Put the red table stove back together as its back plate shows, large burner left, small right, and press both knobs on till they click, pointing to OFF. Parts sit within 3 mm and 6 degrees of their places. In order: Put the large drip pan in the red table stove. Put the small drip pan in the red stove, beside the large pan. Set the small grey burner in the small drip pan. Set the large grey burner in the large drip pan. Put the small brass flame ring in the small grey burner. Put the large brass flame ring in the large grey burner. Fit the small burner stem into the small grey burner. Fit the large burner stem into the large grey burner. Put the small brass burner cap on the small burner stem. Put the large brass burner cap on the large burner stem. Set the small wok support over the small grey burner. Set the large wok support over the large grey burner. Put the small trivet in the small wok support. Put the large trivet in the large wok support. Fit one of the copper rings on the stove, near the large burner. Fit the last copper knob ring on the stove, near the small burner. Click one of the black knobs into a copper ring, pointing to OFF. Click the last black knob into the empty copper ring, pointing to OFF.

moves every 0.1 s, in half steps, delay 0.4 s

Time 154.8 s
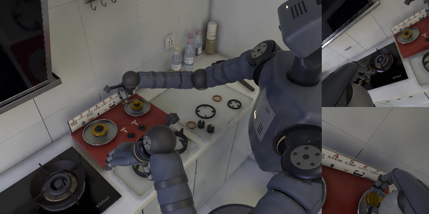C543 R451721502501600501455499589024t515526624i524565625m506565625r490543556l478542551e540686495 L477669369499600500588500452096t515512623i521394624m504394625r487393622l472396602e521659289

R437508430499462502500
R444514435499464502500
R459524454499476502500
R476530475502486501500
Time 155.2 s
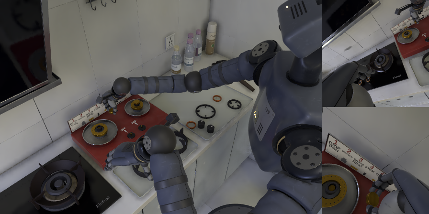C543 R437722486501600501432500573024t515526624i524565625m506565625r490543556l478542551e532683487 L477669369499600500588500452096t515512623i521394624m504394625r487393622l472396602e521659289

R492520491
hold
R502500501
hold
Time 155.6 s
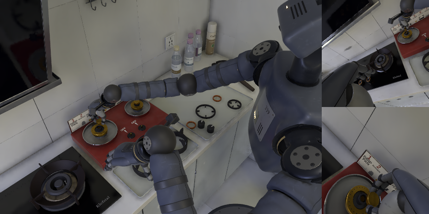C543 R425725473500600501416500554024t515526624i524565625m506565625r490543556l478542551e525679478 L477669368499600500588500452096t515512623i521394624m504394625r487393622l472396602e521659289

R500500500
R500502500497500500500
R499504502
R500506503
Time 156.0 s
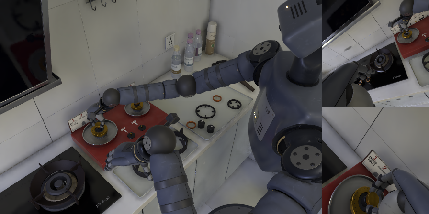C543 R424728472500600501415499552024t515526624i524565625m506565625r490543556l478542551e524679476 L477669369499600500588500452096t515512623i521394624m504394625r487393622l472396602e521659289

R500506500
R500508500
R500508500
R500508500
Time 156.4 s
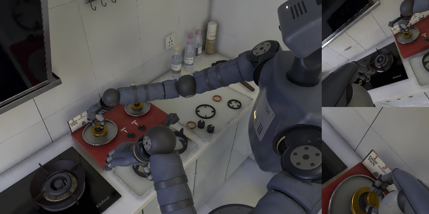C543 R423728472500600500415500552024t515526624i524565625m506565625r490543556l478542551e524679476 L477669368500600500588500452096t515512623i521394624m504394625r487393622l472396602e521659289

R501506498
R502504501
R502504501
hold
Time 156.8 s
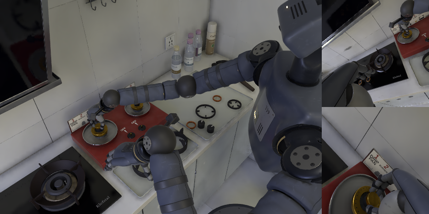C543 R423730472500600500415500552024t515526624i524565625m506565625r490543556l478542551e524679475 L477669368500600500588500452096t515512623i521394624m504394625r487393622l472396602e521659289

hold
Rt500508498i499496499m500496498
Rt500501500i500500501m500499500
Rt500499500i500502500m500502500
Rt500497500i500503500m500503500
Rt500496500i500504499m500504500
R500500500t500494500i500507500m500507500r500499502l500499501
Rt500496500r500496504l501497503
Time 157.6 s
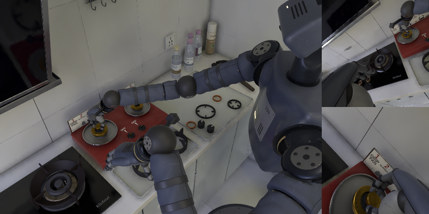C543 R423731472500600500414500552025t515526624i524566625m506566625r490543556l478542551e524679475 L477669368499600500588500452096t515512623i521394624m504394625r487393622l472396602e521659289

Rr500499505l500499504
Ri499501500r500499503l500499503
Rr500500506l500501504
Rl501499505
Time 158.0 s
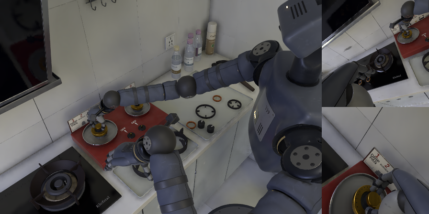C543 R424731472500600500415500552034t515521624i524571625m506570625r490543556l478542551e524679475 L477669368500600500588500452096t515512623i521394624m504394625r487393622l472396602e521659289

hold
Rr500500502
R500498500
R500486500
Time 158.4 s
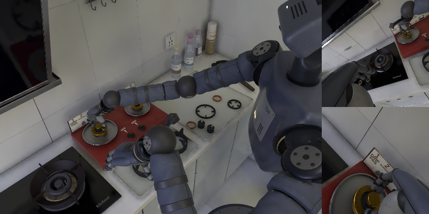C543 R424731472500600500415500552040t515519624i524574625m506574625r490541561l478540555e524679475 L477669368500600500588500452096t515512623i521394624m504394625r487393622l472396602e521659289

R500464500e498488516
R521454498500498503500
R559460494502494504500
R592480494502490504500
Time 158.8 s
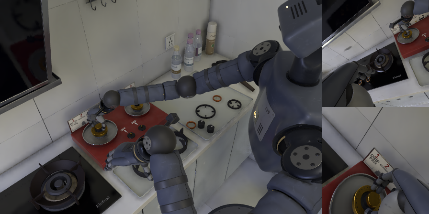C543 R424731472500600500415500552040t515519624i523574625m506574625r490540566l479539559e524679475 L477669368500600500588500452096t515512623i521394624m504394625r487393622l472396602e521659289

R608496493502488504500
R614508491502488504500
R613512489504488505500
R613514489504488505500e594522558
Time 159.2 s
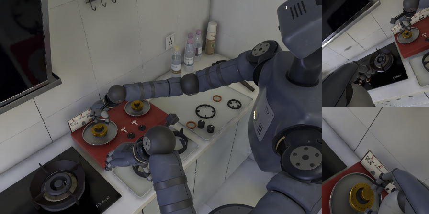C543 R431722471497600501413497549040t515519624i523574625m506574625r490540566l479539559e529681482 L476669368500600500588500452096t515512623i521394624m504394625r487393622l472396602e521659289

R614514491504488505500e594512558
R614514491501488506500e595506553
R614514491501488506500e596498549
R613514489501488506500e594488548
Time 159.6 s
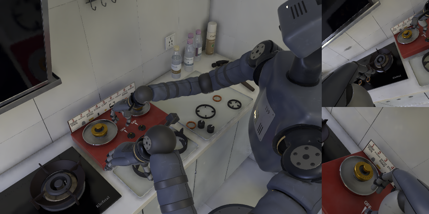C543 R454723470492600503409492542040t515519624i523574625m506574625r490540566l479539559e548691496 L477669369500600500588500452096t515512623i521394624m504394625r487393622l472396602e521659289

R613514489504488505500
R613514489504488505500
R612512491501488506500
R612512491501488506500
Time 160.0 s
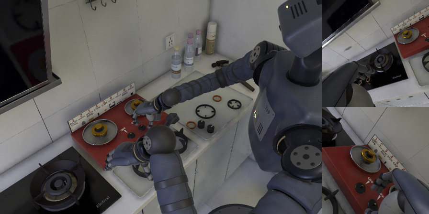C543 R478726468487599504407486533040t515519624i523574625m506574625r490540566l479539559e568692508 L477669369500600500588500452096t515512623i521394624m504394625r487393622l472396602e521658289

R612514491502488507500e578444539
R606520492502488507500e570442533
R598530493501488506500e560448523
R572540494500492503500
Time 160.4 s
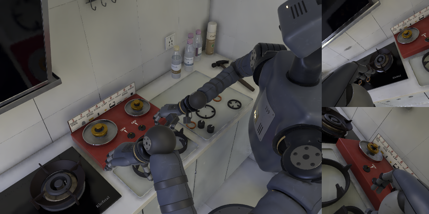C543 R502728466482598504405481525040t515519624i523574625m506574625r490540566l479539559e588687517 L477669368500600500588500452096t515512623i521394624m504394625r487393622l472396602e521659289

R536544495
R510536497
R500518500500500500500
hold
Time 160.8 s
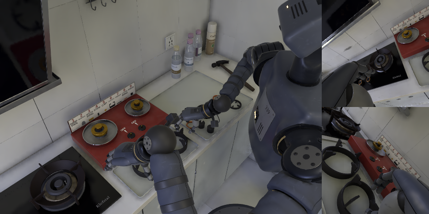C543 R524734464477597504404476516040t515519624i523574625m506574625r490540566l479539559e603676524 L477669368500600500588500452096t515512623i521394624m504394625r487393622l472396602e521659289

hold
hold
R500508500500502500500t500508500i500495500m500495500
R500520500t500510500
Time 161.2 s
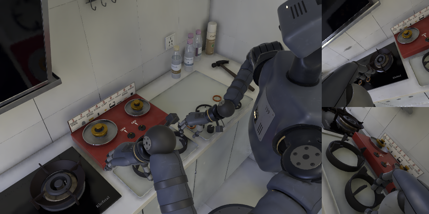C543 R527739464476597504404476515040t515519624i523574625m506574625r490540566l479539559e607676522 L477669368500600500588500452096t515512623i521394624m504394625r487393622l472396602e521659289

R500530500500502500500t500504500i500495500m500495500
R500536500t500503500i500495500m500495500
R500538500t500502500i500495500m500495500
R500538500t501512497i500495498m500495498r500500499l500500499
R500532500t500501500i500498500m500498500r500500501l500500501
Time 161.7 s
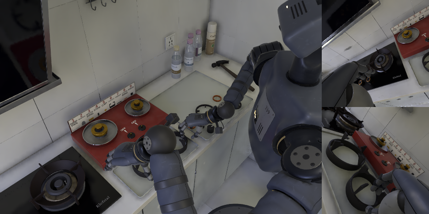C543 R527742464476597504404476516029t515526624i523570625m506570625r490540566l479539559e608677522 L477669368500600500588500452096t515512623i521394624m504394625r487393622l472396602e521659289

R500524500t501511497i499494499m500494498r500500499l500500499
R500512500t502522491i498487496m499488495r500500497l501501498
Rt500502500i500499500m500498500r500500499l501500500
R500500500t499489504i501506502m500505503r500500501l500500501
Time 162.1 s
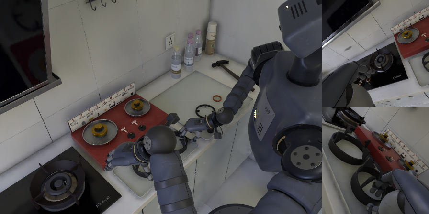C543 R527750464476597504404476517017t516532623i523564624m506564624r490540565l479539559e609681519 L477669369499600500588500452096t515512623i521394624m504394625r487393622l472396602e521659289

Rt499485505i502509503m501507503
Rt499495502i501500501m500499501
Rt500505500i500495500m500495500
Rt500508500i500493500
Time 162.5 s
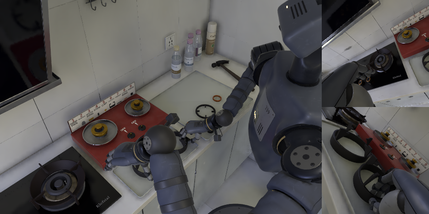C543 R527753464476597504404476517005t516540621i523559624m506560624r490540564l479539558e609683517 L477669368500600500588500452096t515512623i521394624m504394625r487393622l472396602e521659289

Rt500506500i500494500m500494500
Rt500505500i500494500m500494500
Rt500505499i500493499m500499499
Rt500505500i500493500
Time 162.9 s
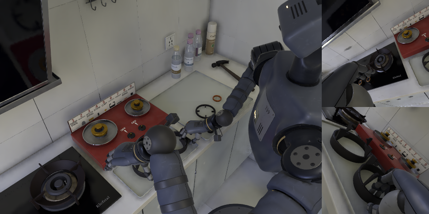C543 R527753464476597504404476517013t515533624i524561626m506561626r490540566l478539559e609683517 L477669369500600500588500452096t515512623i521394624m504394625r487393622l472396602e521659289

Rt501510497i499495498m500493497
Rt503528487i496486493m499484493r500500498l501500498
Rt505535480i495482490m499481490r500500497
Rt505534481m498482491l501500497
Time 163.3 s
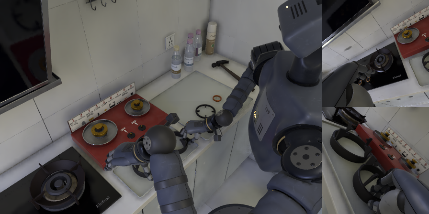C543 R526753464476597504404476517004t515537625i524555626m506558626r490540566l478539559e609683517 L477669368500600500588500452096t515512623i521394624m504394625r487393622l472396602e521659289

Rt506536480i496480491m499480490r500500497
Rt508540476i500478489m500478488r500500497l501500497
Rt508541474i499477488m497477486
Ri495478489r500500497l500500498
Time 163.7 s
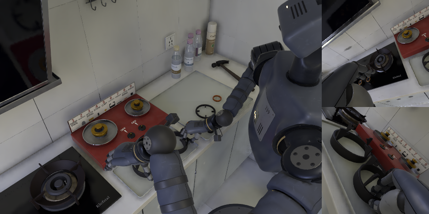C543 R527753464476597504404476517000t513540624i520554625m504556625r490540564l479539558e609683517 L477669368500600500588500452096t515512623i521394624m504394625r487393622l472396602e521659289

Rl500500498
hold
Rt507543472i495477487m497477485r500501498l500501498
Rt507545470i495475487m497476484
hold
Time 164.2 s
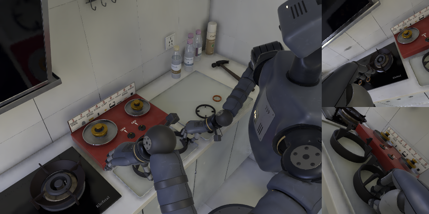C543 R527753464476597504404476517000t515540624i523553625m507555626r490540560l479539554e609683517 L477669369500600500588500452096t515512623i521394624m504394625r487393622l472396602e521659289

Rr499501499l500501499
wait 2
R502494501501500508500m497475484r500501499l500501499
R503488500504500515500
R503480500504500518500
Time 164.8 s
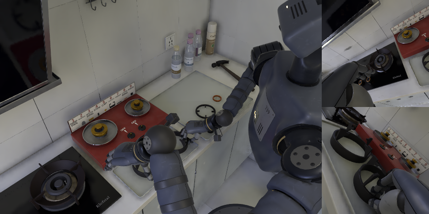C543 R527753464476597504404476517000t515540624i523553626m507555625r490541557l479541552e609683517 L477669369500600500588500452096t515512623i521394624m504394625r487393622l472396602e521659289

R504476498503500520500e513494500
R504472498503500520500
R504470498503500520500t508543471i495474486m498474482r500501500
R503466500504500521500
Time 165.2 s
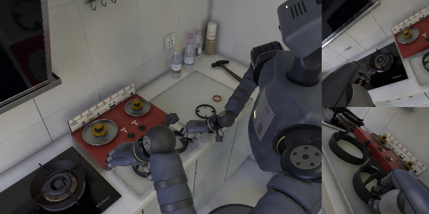C543 R527751464470595505406469516000t515541624i523554626m507555626r490542556l478542551e611683517 L477669369500600500588500452096t515512623i521394624m504394625r487393622l472396602e521659289

R504460498503500520500
R499454502
R493452510501500506500
R476454525
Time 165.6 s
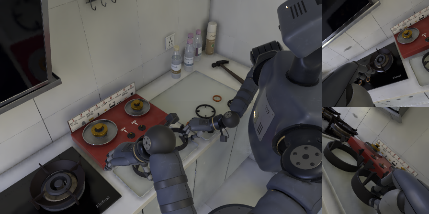C543 R527746464457590507411457516000t515541623i523555626m506556626r490543556l478542551e614682517 L477669369500600500588500452096t515512623i521394624m504394625r487393622l472396602e521659289

R459454542
R446456555500502503500t508542472m498473481
R442458561
R440460563
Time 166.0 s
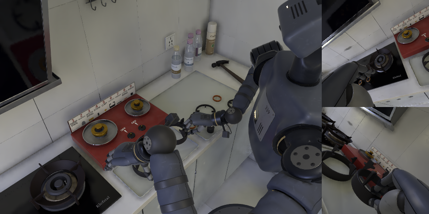C543 R526737466452587508414451515000t515541623i523555626m506556626r490543556l478542551e615678519 L477669369500600500588500452096t515512623i521394624m504394625r487393622l472396602e521659289

R440458563e458446529
R440460563502502504500e461446528
R440460563e467452520
R439464564e474458515
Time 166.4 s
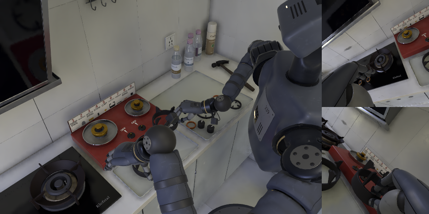C543 R514728478452587508414451516000t515541623i523555626m506556626r490543556l478542551e608669526 L477669369500600500588500452096t515512623i521394624m504394625r487393622l472396602e521659289

R438468566
R438478566500502503500
R436486565
R438502563t507542473m498472480
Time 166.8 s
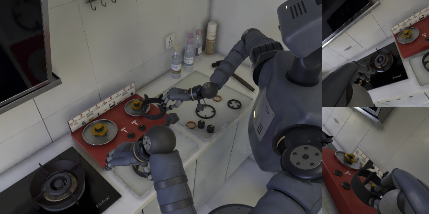C543 R501720491451587509415450516000t515541623i523555626m506556626r490543556l478542551e600658532 L477669369500600500588500452096t515512623i521394624m504394625r487393622l472396602e521659289

R444520558500502503500
R466544535
R489558512
R501552498502500501500
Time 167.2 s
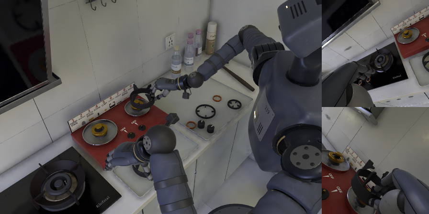C543 R487717506451587509415450517000t515541623i523555626m506556626r490543556l478542551e596654533 L477669369500600500588500452096t515512623i521394624m504394625r487393622l472396602e521659289

R502536497
R502518497
hold
hold
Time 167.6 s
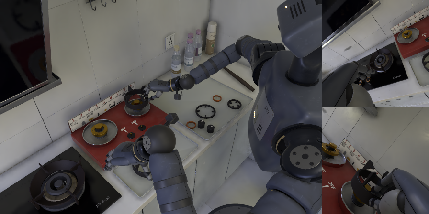C543 R480728512451587509415450518000t515541623i523555626m506556626r490543556l478542551e594665530 L476669369500600500588500452096t515512623i521394624m504394625r487393622l472396602e521659289

hold
hold
R501496498500500503500
R500490500498496499500
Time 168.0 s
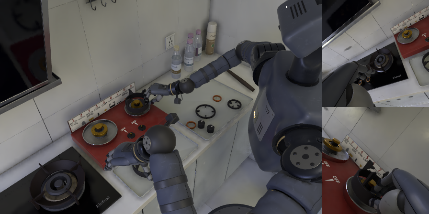C543 R480732512451587510415451517000t515541623i523555626m506556626r490543556l478542551e595670528 L477669369500600500588500452096t515512623i521394624m504394625r487393622l472396602e521659289

R498482503492488491500
R495478504490486490500t507541474m498472479
R498484503
hold
hold
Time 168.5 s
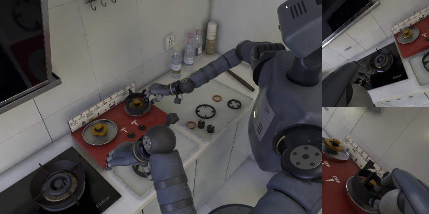C543 R480731512452587509414451517000t515541623i523555626m506556626r490543556l478542551e594669528 L477669369500600500588500452096t515512623i521394624m504394625r487393622l472396602e521659289

hold
hold
hold
R500496497
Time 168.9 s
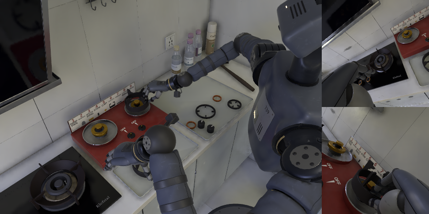C543 R480729513457590502411457514000t515541623i523555626m506556626r490543556l478542551e592662531 L476669369500600500588500452096t515512623i521394624m504394625r487393622l472396602e521659289

R500494497
Rm498471478
hold
hold
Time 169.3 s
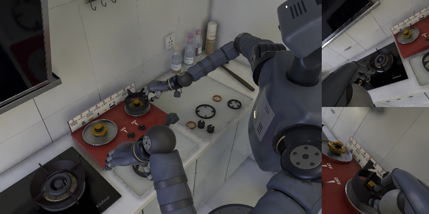C543 R480729513457590502411457514000t515541623i523555626m506556626r490543556l478542551e592662531 L477669369500600500588500452096t515512623i521394624m504394625r487393622l472396602e521659289

R503498500499498502500
R503500500497498500500
R503502500498500499500
R498504499499500494500
